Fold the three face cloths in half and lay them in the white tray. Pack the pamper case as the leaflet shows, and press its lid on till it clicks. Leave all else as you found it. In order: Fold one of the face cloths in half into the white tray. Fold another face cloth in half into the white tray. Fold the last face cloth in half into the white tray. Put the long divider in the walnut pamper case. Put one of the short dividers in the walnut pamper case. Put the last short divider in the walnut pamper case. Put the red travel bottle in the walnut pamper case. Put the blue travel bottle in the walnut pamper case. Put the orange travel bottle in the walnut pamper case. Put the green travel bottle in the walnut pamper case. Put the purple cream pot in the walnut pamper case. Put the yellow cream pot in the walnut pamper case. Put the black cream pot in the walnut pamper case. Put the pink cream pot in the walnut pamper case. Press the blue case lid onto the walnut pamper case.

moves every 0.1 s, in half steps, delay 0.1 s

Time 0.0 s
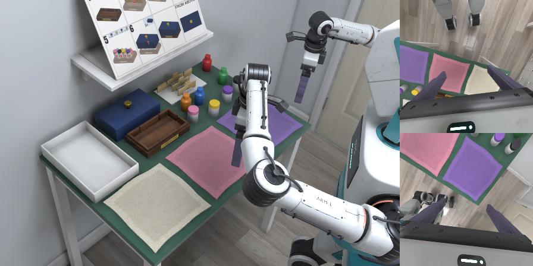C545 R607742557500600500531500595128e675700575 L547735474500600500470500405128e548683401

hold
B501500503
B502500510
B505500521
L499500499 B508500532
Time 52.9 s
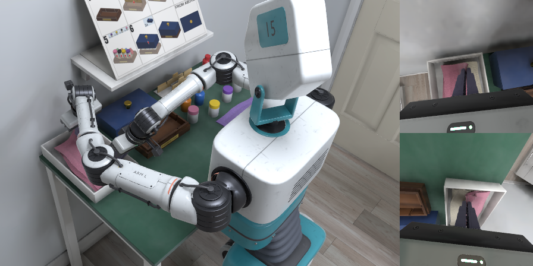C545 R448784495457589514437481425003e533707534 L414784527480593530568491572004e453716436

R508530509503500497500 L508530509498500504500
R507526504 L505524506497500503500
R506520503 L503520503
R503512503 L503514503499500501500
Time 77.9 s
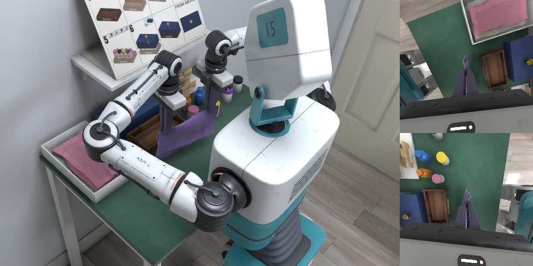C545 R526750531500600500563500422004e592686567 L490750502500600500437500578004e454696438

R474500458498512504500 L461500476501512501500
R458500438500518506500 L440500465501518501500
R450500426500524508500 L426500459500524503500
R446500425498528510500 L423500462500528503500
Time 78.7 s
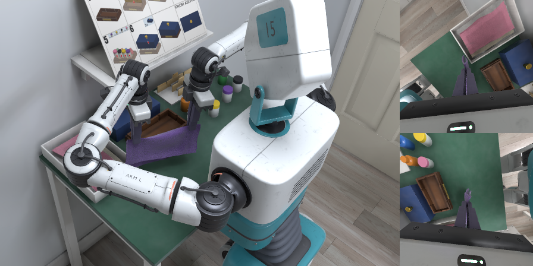C545 R507750505490599501535504406004e565678557 L464750489497600502464497593004e445699416

R448500445498526510500 L438500489501528504500
R448500450497526511500 L441500495503526506500e496496479
R445498456493526512500 L442500500503526509500e498492483
R445498461493526512500 L440498504504528510500
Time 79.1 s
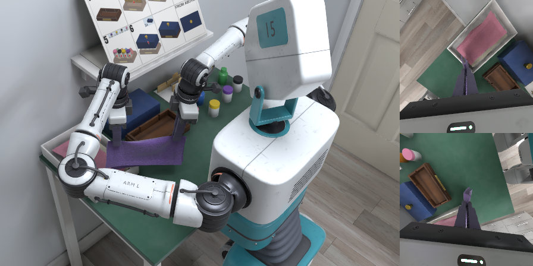C545 R495750493483599502515504401004e554676549 L450750487494600504484495599004e444699411

R445500464493526512500 L440500507504528510500
R442500467493526512500 L440500509503526509500
R439500473493526512500 L440500512503526509500
R440500477494524511500 L443500515504526510500
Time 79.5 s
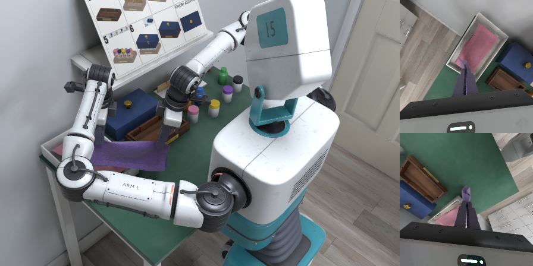C545 R483750486474597500495499400004e546677542 L436750488489599508505493600004e444699410

R440500480495524513500 L444500517504526510500
R438500481494526514500e474496467 L446500521504526510500
R437500482493526512500 L447500525504526510500
R437500485493524512500 L450500528502526511500
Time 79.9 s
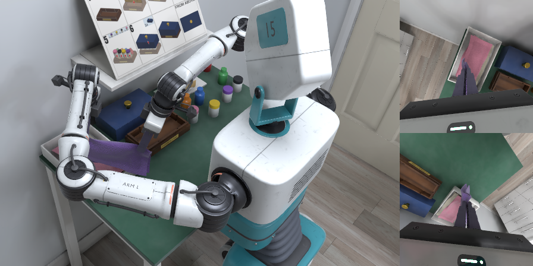C545 R469750481466594502476493403004e540677535 L424750493484598513525491596004e444700412

R438500487493524512500 L452500531502528511500
R434500491493524512500 L449500537501526510500
R425500496491524511500 L446500542502526511500
R419502502490524512500 L443502545501526513500e511490541
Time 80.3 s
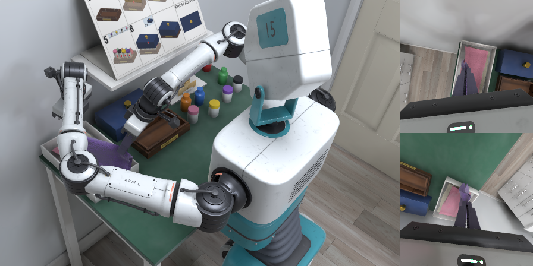C545 R454750479459591503460485410004e534680528 L413750500481597517544493590004e446700419

R419502504490524512500 L445502543500526514500
R428502505490524512500 L452500539501524516500
R441504501491522511500 L461504531501524513500
R461508496493518510500 L474508516501520510500
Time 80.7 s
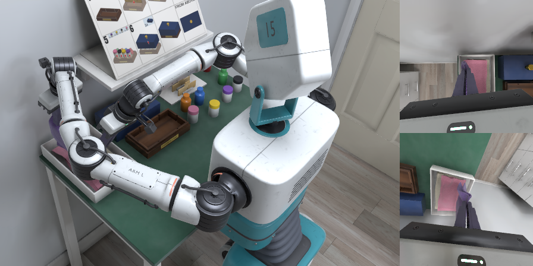C545 R437751479452588504446475420004e529684520 L402750509475595521561498580004e449699428

R476514492496512507500 L484514504501514507500
R488528493498506504500 L490528495501508504500
R495540491 L493542493
R499544496500500500500 L495546494
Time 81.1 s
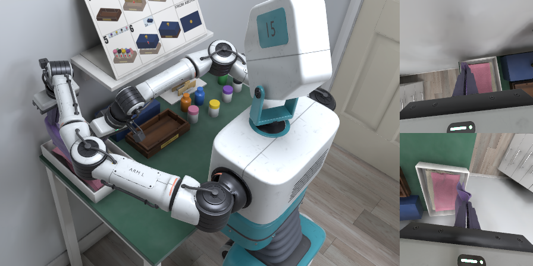C545 R432755478449586506441470425004e527688518 L398755509473593524567500574004e448702426

R501544499503500497500 L500542500
R501536501503502497500 L503536503
R504528504503502497500 L505530506
R515520516503502497500e500520514 L512520516503500500500
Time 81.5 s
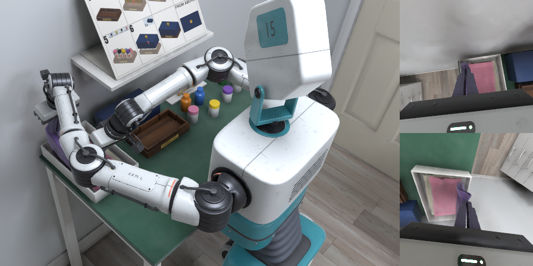C545 R432764478451587508440473425004e525692516 L398764509473593524567500574004e448707425

R525512523503502497500e508514529 L522512526503502497500
R529508531502502496500 L529508531503502497500
R530508532503500494500 L530508532503502497500
R529514531 L526514531506502497500
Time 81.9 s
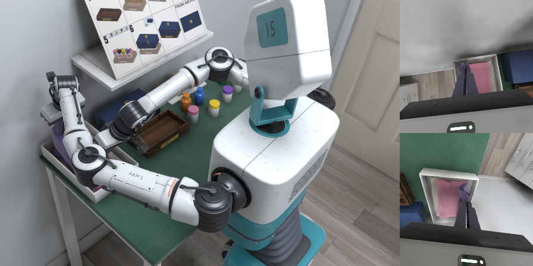C545 R437767483453588510439476425004e528693523 L403767515475593526568498574004e449708429

R526518528503502497500 L523518528504502496500
R523522525503502497500 L522522526504502496500
R522524523503502497500 L523524525
R521526522503502497500 L521526522504500499500
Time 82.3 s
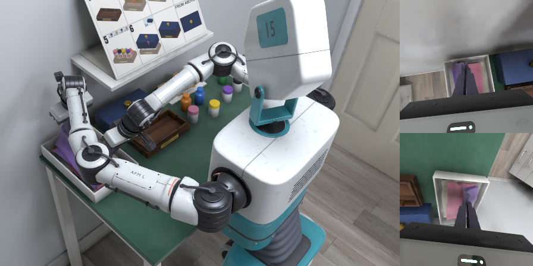C545 R443771490454588512438478424004e530694528 L409771521478593529568494573004e451711432

R521526522 L519526523504502499500
R521528519 L518528522503502497500
R519530520502502496500 L518530519503500497500e507510513
R516532518 L516532518e507510510
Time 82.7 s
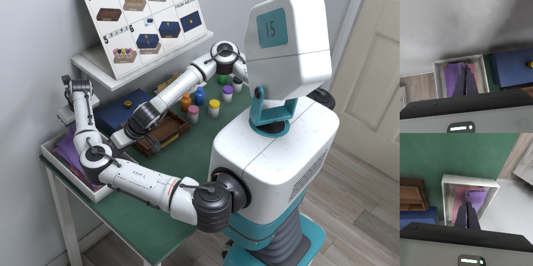C545 R447777494455588513438480424004e532696532 L413777526480593531568491573004e452714435

R514530515 L514532515e507510513
R512530513501500499500 L509530513e508514514
R510528510503500497500 L507528510
R507522504 L505522506
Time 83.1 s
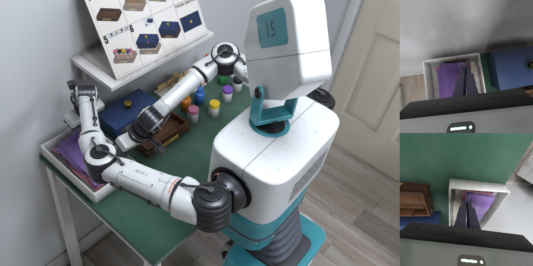C545 R450784498457589514437482424004e533699534 L416784529480593531568491573004e454717437

R504516502 L503516503499500501500
R501510501 L503508503
L501504501
hold
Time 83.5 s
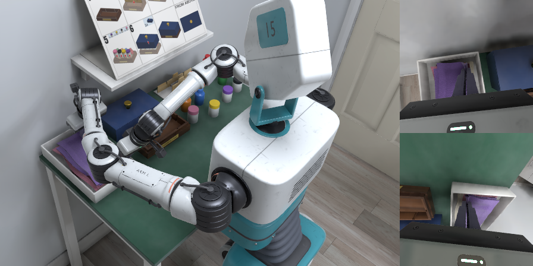C545 R451787498457589515437483424004e533700534 L416787529479593530568492573004e455718438

hold
R506500503503502497530 L504500504504502496530
R507498507 L505498509507502493500
R504498504 L503498506506502495500
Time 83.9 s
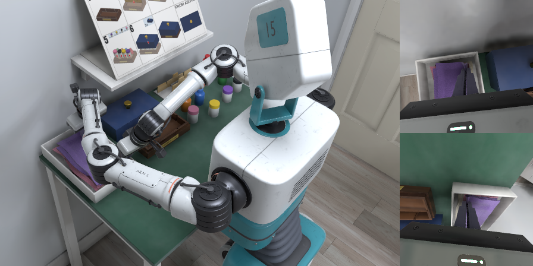C545 R451787499458589516436484425004e533700533 L417787530481593532568489572004e455718438

R501498501501500499500 L500498500
R500486500 L500488497
R500472497 L499474496503500500500
R504460496501502499500 L500460492504500499500
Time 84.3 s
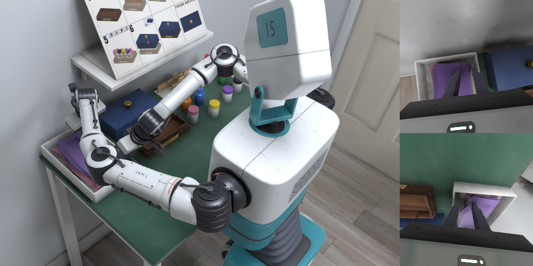C545 R452784499459590517436485424034e533698534 L417784530483592535569486571034e453717436

R509454495 L502454487503500497500
R515454489502496496500 L504454477502496496500
R526458487502492493500 L508458471499492496500
R544460486500488492500e518462513 L518460455496488496500
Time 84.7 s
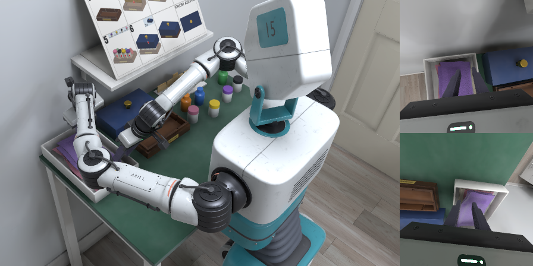C545 R455774496461591517438488423034e534691534 L418774525484592535566483573034e450714429

R561464486499486490500 L529462443495486494500e479478448
R573468484498486489500 L536468433495486494500e479480443
R576474484497488491500 L538474432495488494503e482480443
R564482489499490493500 L532484443494490497500e489490453
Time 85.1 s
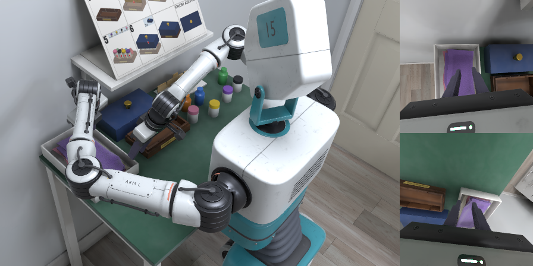C545 R471767493465593512445491417034e541684540 L425767512484594531558484580034e445709417

R547488492499494493500 L524488458496494498500e494496467
R526494495499496496500 L514496476497498497500e496494481
Le499496496
hold
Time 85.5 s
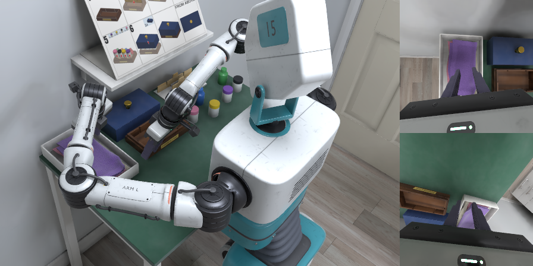C545 R477765492468594511448492415034e544682542 L429765506484594529555485582037e444708412

hold
hold
R500502500
hold
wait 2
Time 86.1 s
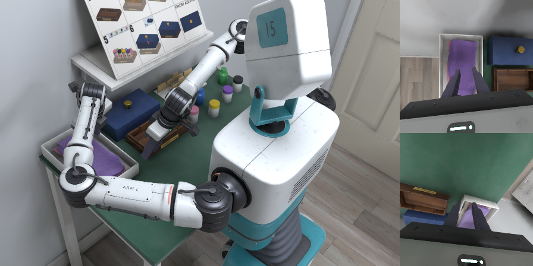C545 R477765492468594511448492415034e544682542 L429765506484595528555485582037e444708412

R510498505503494500500
R520496509506484497503
R529494514509476497500
R536494518510472496500
